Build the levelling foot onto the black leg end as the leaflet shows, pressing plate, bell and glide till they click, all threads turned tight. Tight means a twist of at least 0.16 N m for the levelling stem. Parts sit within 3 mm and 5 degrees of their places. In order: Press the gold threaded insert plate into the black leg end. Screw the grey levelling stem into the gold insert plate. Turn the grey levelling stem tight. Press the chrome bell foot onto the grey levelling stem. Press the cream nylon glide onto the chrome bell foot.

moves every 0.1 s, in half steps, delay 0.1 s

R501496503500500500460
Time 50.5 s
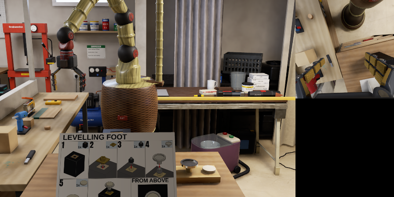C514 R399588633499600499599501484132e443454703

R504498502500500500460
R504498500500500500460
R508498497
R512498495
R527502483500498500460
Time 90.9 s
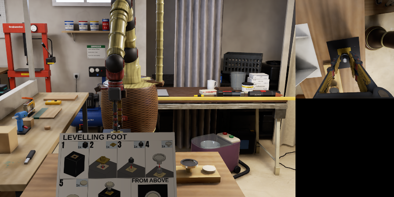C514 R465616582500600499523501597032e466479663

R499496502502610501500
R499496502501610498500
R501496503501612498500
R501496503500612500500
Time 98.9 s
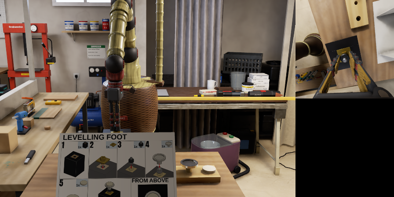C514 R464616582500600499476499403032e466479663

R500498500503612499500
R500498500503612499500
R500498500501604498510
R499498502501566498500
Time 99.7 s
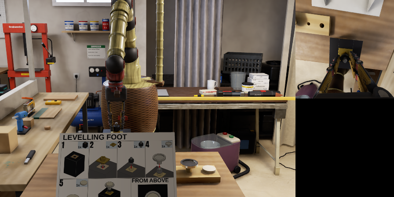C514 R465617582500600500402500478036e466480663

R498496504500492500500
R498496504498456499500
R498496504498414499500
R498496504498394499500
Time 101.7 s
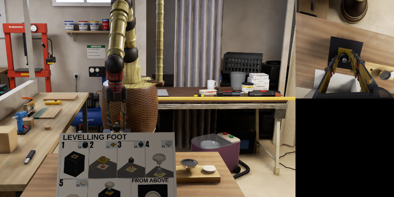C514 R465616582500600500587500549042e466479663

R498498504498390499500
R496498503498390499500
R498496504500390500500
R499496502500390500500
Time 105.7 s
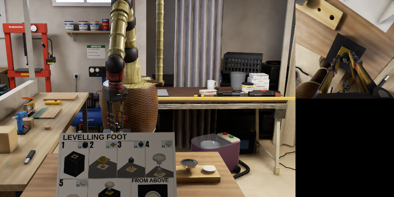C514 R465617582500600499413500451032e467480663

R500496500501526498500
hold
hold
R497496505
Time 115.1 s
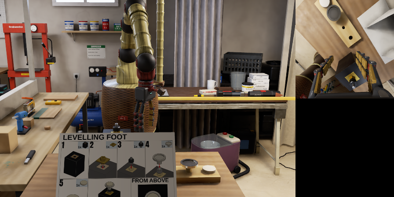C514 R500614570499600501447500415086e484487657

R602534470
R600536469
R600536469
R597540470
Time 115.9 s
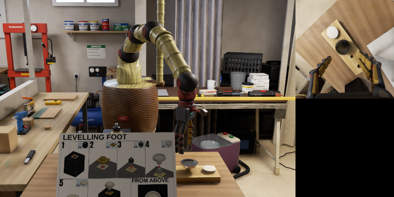C514 R543634556499600501446500416096e508519644

R507524499
R499506502
R498500504
hold
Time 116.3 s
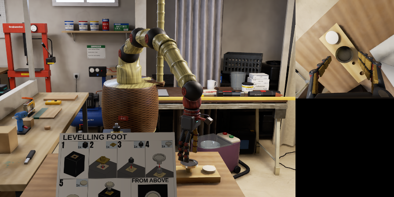C514 R545639555500600500446500416096e509522643

hold
R498504504
R498514504
R497530505501498498500
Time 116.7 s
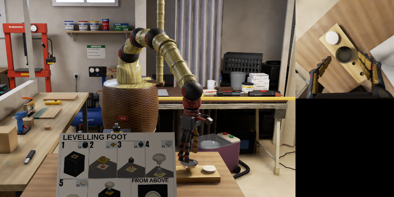C514 R545640555500600500446500416096e509523643

R497538505
R497534505
R498520504
R498508504
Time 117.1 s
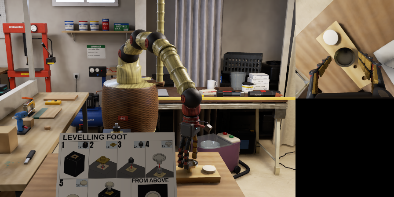C514 R545648555500600500447501415096e509529642

Re508522489
hold
R498494504500500500466
hold
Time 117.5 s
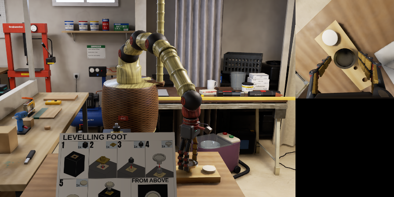C514 R545649555500600500447500415096e509529641

hold
hold
hold
hold
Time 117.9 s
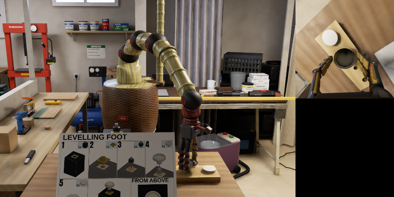C514 R545649555500600500447501415083e509529641

hold
hold
hold
hold
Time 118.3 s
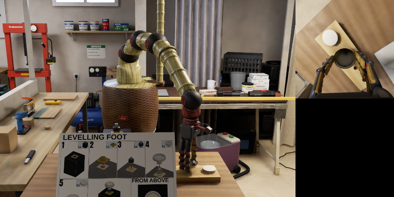C514 R545649555500600500447500415074e509529641

hold
hold
hold
hold
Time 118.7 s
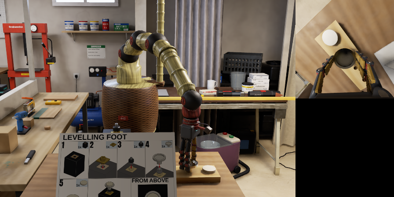C514 R545649555500600500447500415074e509529641

R497496505
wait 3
R495494504
R496488503
R498478504
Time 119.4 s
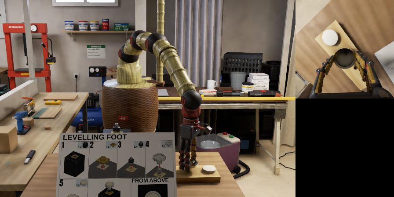C514 R545649555500600500447501415074e509528642

R498454504
R495432504
R475416509
R450412519
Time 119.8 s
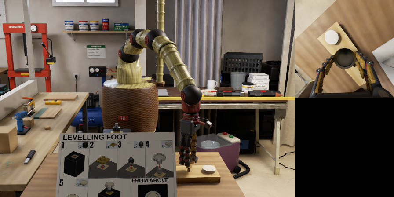C514 R545642555500600500447500415074e509522643

R429416524
R415426528
R410438529
R408442529
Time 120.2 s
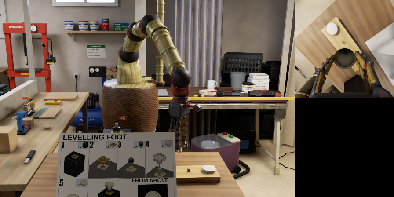C514 R532625560501600500447500415074e501504648

R407444530
R408446533
R406446532
R405446531
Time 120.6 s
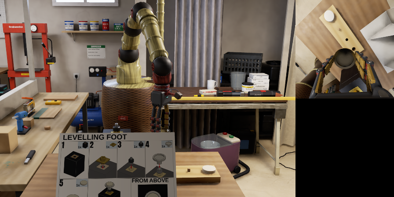C514 R511614567501600500447500415074e488487656

R405448531
R404452533
R404452533
R402454532
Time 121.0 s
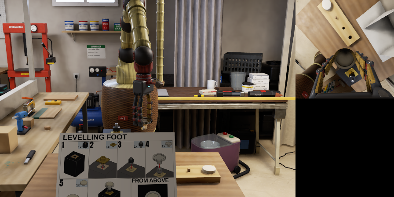C514 R493605572501600500447500415074e480480662

R399460533
R402470532
R415490528
R436508523
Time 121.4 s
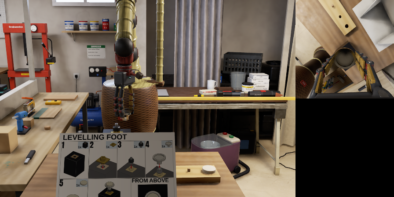C514 R471597579501600500447500415074e468471670

R463518514
R486514504
R496506503
hold
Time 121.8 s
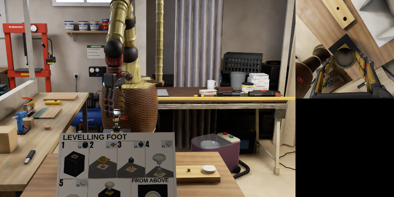C514 R464601581500600501447500415074e466473669

hold
hold
R498496504
hold
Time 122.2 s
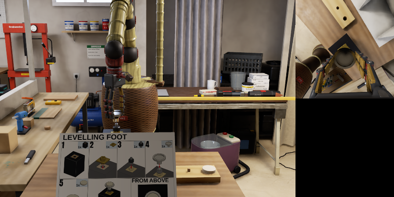C514 R464601582500600500447500415074e466472669

hold
hold
hold
R499496502
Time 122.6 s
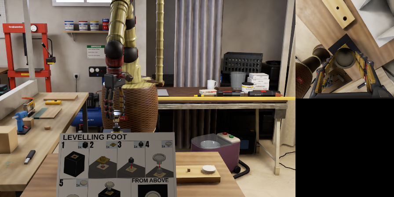C514 R464601581500600500447500415074e466472669

hold
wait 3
R497498505
R499502506
R499506506
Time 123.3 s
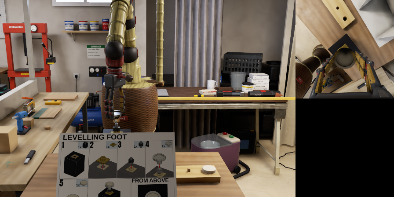C514 R464602581500600500447500415074e466473669

R498506504
R498506504
R499506502
R498506504
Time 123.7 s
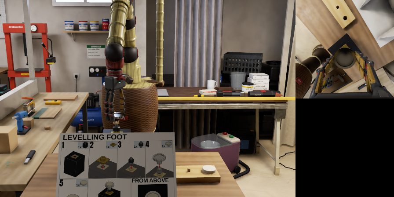C514 R465604582500600500447500415074e467474668

R498506504
R498506504
R498506504
Re500502487
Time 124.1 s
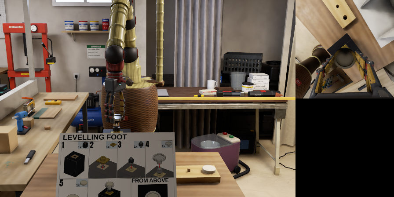C514 R465606582500600500447500415074e466474667

hold
hold
hold
R498502504
R498510504
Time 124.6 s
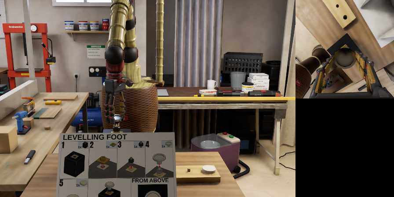C514 R464607582500600500447500415074e466474667

R498514504
R497518505
R497524505
R499530506500500500500
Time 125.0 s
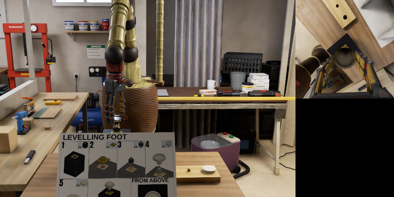C514 R464607582500600500447500415074e466475666

R498536508
R498540508
R498542508
hold
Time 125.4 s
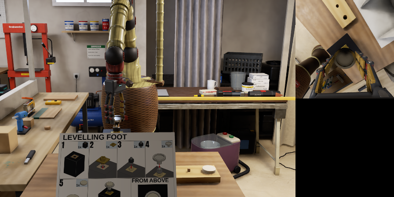C514 R464607582500600500447500415074e466476665

hold
R499526506
R497512505
R498502504
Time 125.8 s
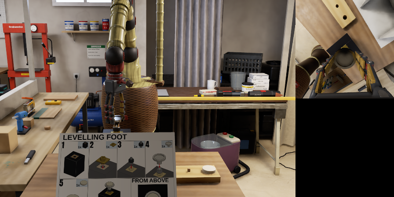C514 R464607582500600499447499415074e466476665

R498494504
R498490504
hold
hold
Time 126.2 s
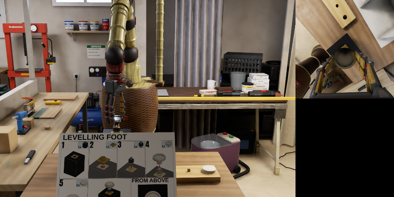C514 R464607582500600500447500415074e467475666

hold
hold
R497494505500500500500
hold
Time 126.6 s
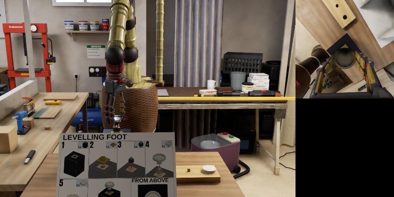C514 R464607582500600500447499415074e467474667

hold
hold
R498496504500500500515
hold
hold
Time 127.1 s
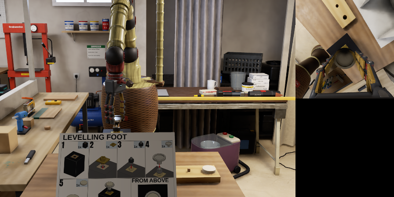C514 R464607582500600499447499415074e467474667

hold
R498496504
hold
hold
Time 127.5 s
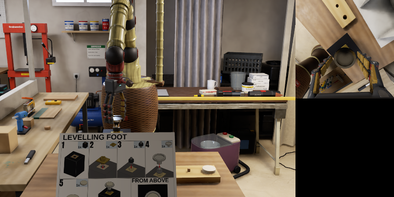C514 R464607582500600499447499415089e467474667

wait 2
R498494504
R497490501
R497484501
R500476500
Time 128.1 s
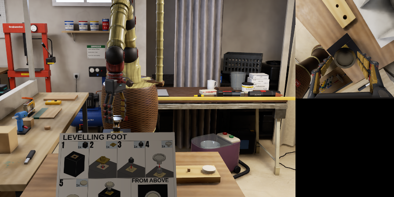C514 R464607582500600499447499415089e467474667

R509458500
R522444496500500500489
R556458489
R587486480
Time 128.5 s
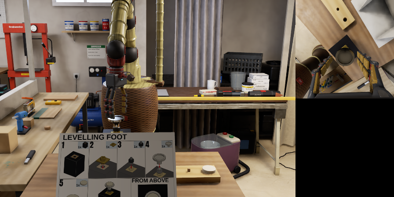C514 R468598581500600499447499415089e469471670

R605512476503500499500
R606524474
R601532476
R597532479
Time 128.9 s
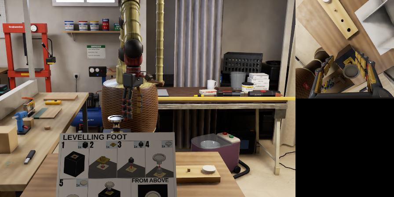C514 R487600576499600501447500415078e477476665

R596534480
R599536480
R600538478
R598540477
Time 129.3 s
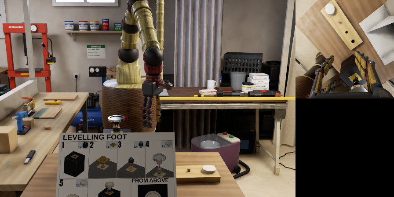C514 R508608570499600501447501415078e488484658

R597542479
R597542479
R597540479
R595542478
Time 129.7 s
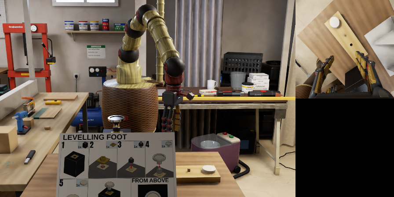C514 R530617565500600501447501415078e499497652

R595544478
R593548479
R591552478
R584556481
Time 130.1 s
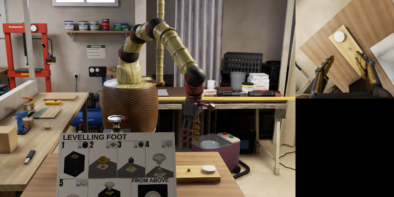C514 R551627560500600501447501415078e511513647

R570558487
R550554490
R525538495
R507522499
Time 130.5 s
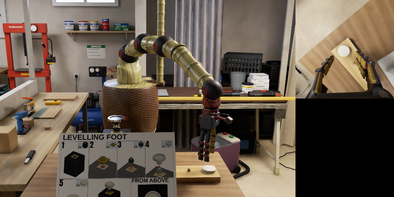C514 R567641556500600501447501415078e520537644

hold
R495500504
hold
hold
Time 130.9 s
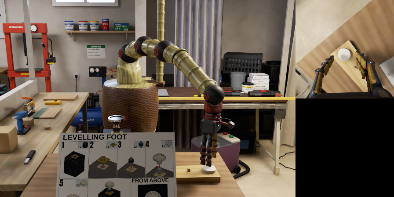C514 R568643555500600501447501415078e520538643

hold
hold
R496502507
R495512509
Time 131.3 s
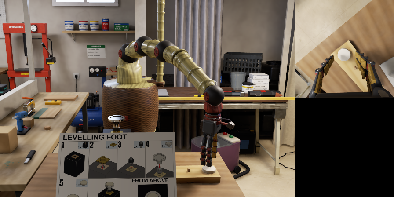C514 R568644555500600501447501415078e520539643

R496528512499498502500
R496536512
R497534510
R497520505
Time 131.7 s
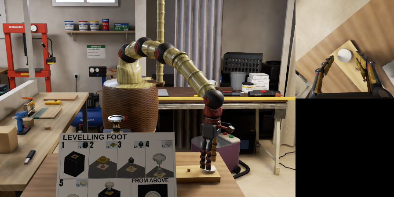C514 R568651556499600501447500415078e521543643

R497506505
hold
hold
R497494505498500499466
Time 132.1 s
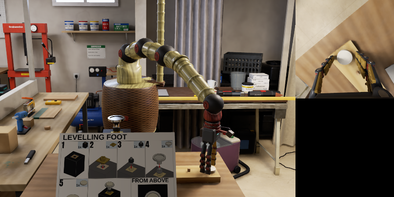C514 R568653556500600500447500415078e521544643

hold
hold
hold
hold
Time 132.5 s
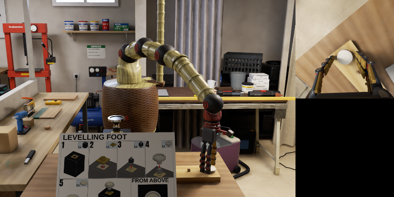C514 R568653556500600500447500415078e521543643

hold
hold
hold
hold
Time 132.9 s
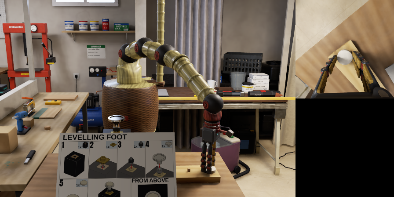C514 R568653556500600500447500415055e521543643

hold
hold
hold
hold
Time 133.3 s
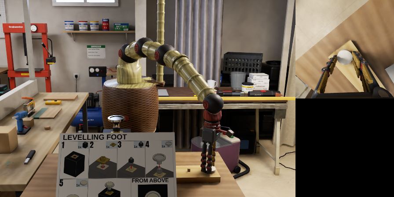C514 R568653556500600500447500415054e521543643

hold
hold
R495492504
R495484504
R495472504
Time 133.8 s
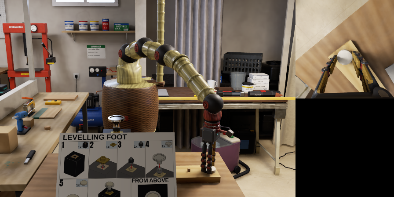C514 R567653556500600500447500415054e521542643

R495448506
R484426510
R459412513
R431414520
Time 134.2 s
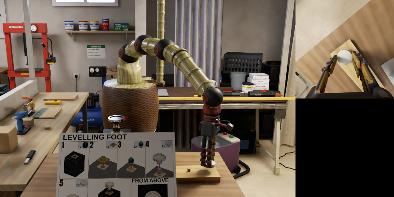C514 R566642557500600499447499415054e518528645

R413420524
R405428527
R403436526
R403438526
